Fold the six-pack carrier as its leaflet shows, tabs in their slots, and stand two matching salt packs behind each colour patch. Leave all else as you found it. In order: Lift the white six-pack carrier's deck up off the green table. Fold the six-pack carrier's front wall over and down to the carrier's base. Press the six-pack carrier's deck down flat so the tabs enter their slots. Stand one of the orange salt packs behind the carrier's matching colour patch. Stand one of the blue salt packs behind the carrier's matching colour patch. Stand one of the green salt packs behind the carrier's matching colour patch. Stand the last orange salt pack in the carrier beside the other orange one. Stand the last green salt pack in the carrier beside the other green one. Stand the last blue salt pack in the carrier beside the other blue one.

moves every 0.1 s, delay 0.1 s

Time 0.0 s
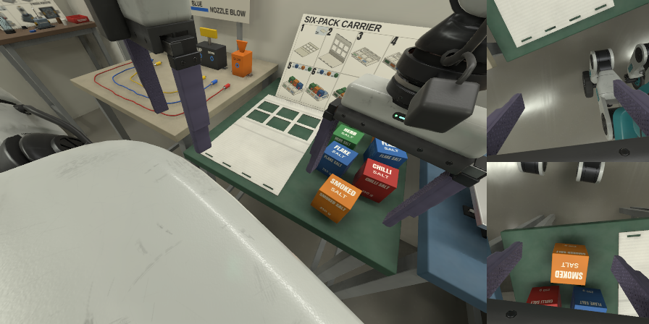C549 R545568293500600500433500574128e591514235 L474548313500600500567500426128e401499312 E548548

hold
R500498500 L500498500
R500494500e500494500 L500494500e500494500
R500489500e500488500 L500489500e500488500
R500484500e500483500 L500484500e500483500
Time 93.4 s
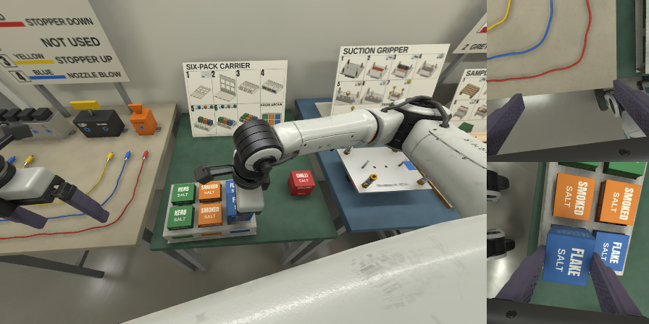C552 R498617304488599509491490599062e578556316 L402605289500600500600500510128e367540223 E485552

R500504499
R500504499
R502505499
R503505498
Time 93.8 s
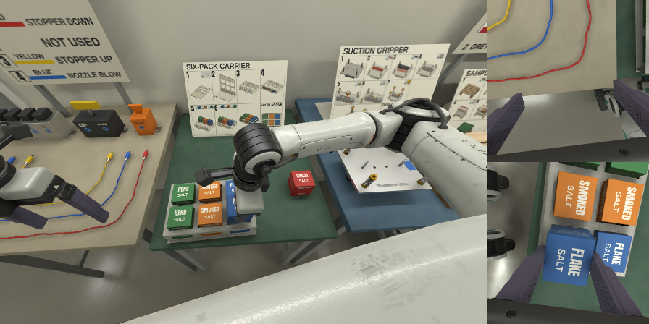C552 R498619303489599509491490599062e579557316 L402605289500600500600501510128e367540223 E485552

R502505498499500498500
R499505500497500496500
R497509502495500494500
R497513502494500493500
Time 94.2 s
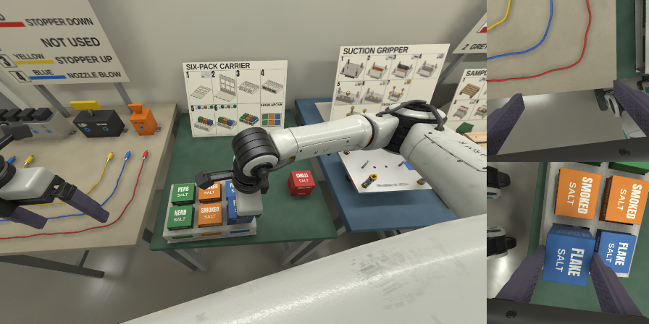C552 R499621303491599508491492599062e577558316 L402605289500600500600501510128e367540223 E485552

R497517502495500495500
R498519501497500497500
R499517501
R499511501
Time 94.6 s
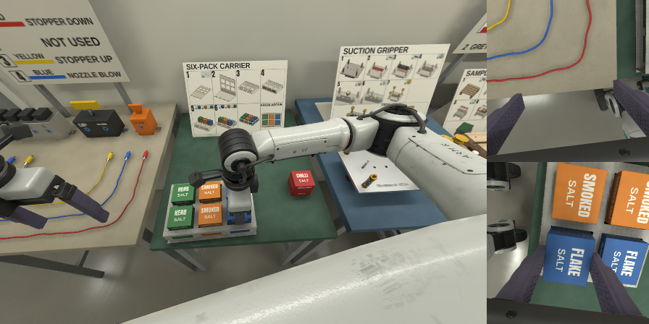C552 R497629304500600500491500600062e572561316 L402605289499600500600501510128e367540223 E485552

R500505500500500500500
R500501500
hold
hold
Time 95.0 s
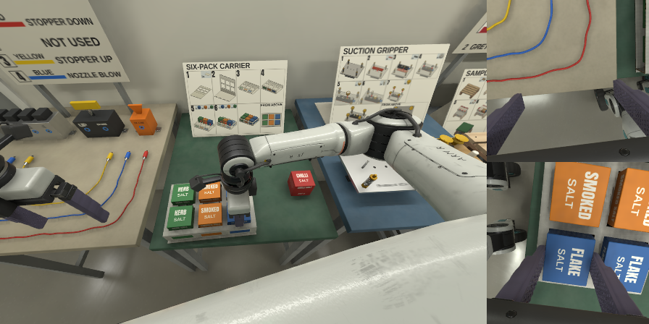C552 R497632304500600500491500600062e572563315 L402605289500600500600501510128e367540223 E485552

R500500500500500500515
R500500500500500500507
hold
hold
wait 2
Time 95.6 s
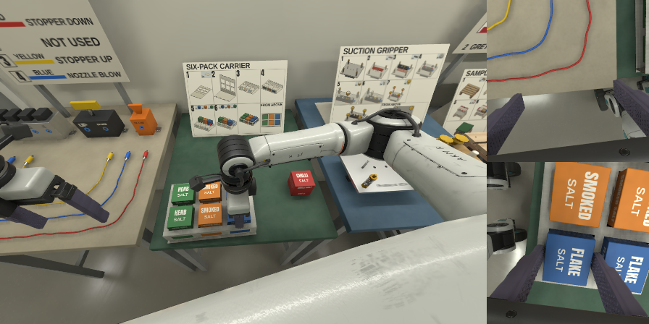C552 R497632304500600500491500600069e571563316 L402605289500600500600501510128e367540223 E485552

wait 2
R500489500
R501477500
R502465501
R505457502500500500540
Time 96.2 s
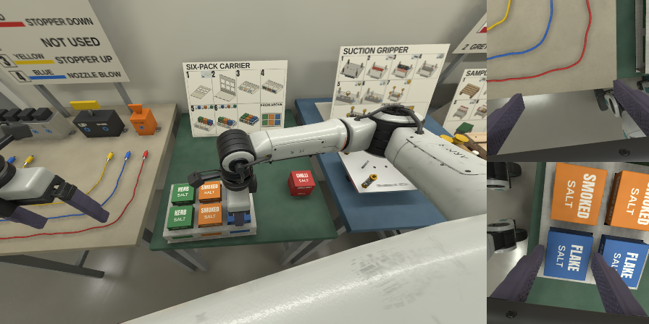C552 R497627304500600500491500600069e572560316 L402605289500600500600500510128e367540223 E485552

R514457503500500500540
R523463505500500499540
R528471507500500499540
R529477507500500500528
